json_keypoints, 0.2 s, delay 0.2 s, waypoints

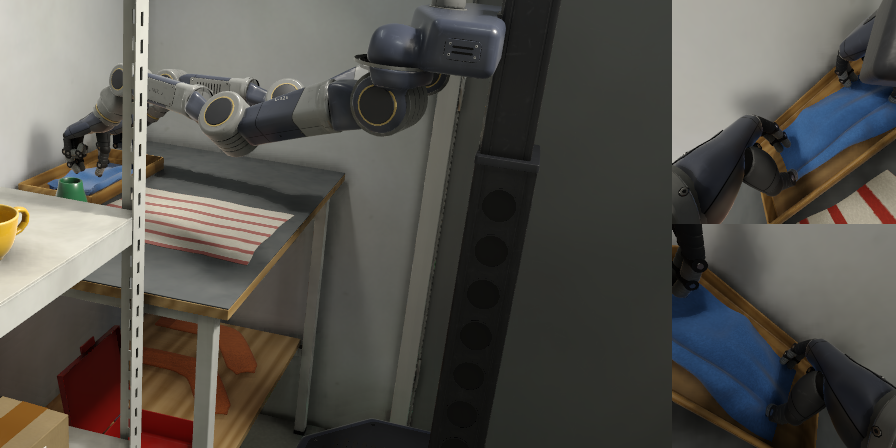R 775 -182 22, 3 0 -100, 100 7 3, 64, tips 15 7 124, 24 87 126, 6 87 125, -10 41 66, -21 39 59. L 748 3 60, 1 0 -100, -99 11 -1, 34, tips 15 -23 124, 24 -71 126, 6 -71 125, -10 -40 66, -21 -39 60. Base. Camera -117 1441 569, 20 -92 -34, -96 -25 10
{"right": {"points": [771.4, -182.1, 141.9, 732.7, -184.6, 20.7, 816.8, -178.9, 23.1], "thumb": [15.0, 7.3, 124.2], "index": [23.7, 86.5, 125.7], "middle": [6.3, 86.6, 125.3], "ring": [-9.8, 40.6, 65.8], "little": [-21.0, 39.1, 59.5]}, "left": {"points": [746.8, 3.4, 179.6, 721.2, 6.0, 59.3, 774.5, 0.3, 59.8], "thumb": [14.7, -22.6, 124.0], "index": [23.5, -71.3, 125.5], "middle": [6.2, -71.4, 125.3], "ring": [-9.8, -40.4, 66.1], "little": [-21.5, -38.7, 59.6]}, "base": [0.0, 0.0, 0.000]}

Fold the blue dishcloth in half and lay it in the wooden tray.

{"right": {"points": [773.4, -182.2, 137.7, 725.0, -185.5, 16.2, 828.8, -178.3, 19.3], "thumb": [16.0, -8.7, 123.2], "index": [23.7, 95.5, 125.7], "middle": [6.3, 95.6, 125.3], "ring": [-9.8, 40.6, 65.9], "little": [-20.7, 39.0, 59.4]}, "left": {"points": [746.6, 3.8, 179.3, 721.1, 5.8, 59.0, 774.6, 0.5, 59.6], "thumb": [14.8, -22.5, 124.0], "ring": [-9.8, -40.4, 66.3], "little": [-21.0, -38.8, 59.3]}, "base": [-0.3, -0.1, 0.000]}
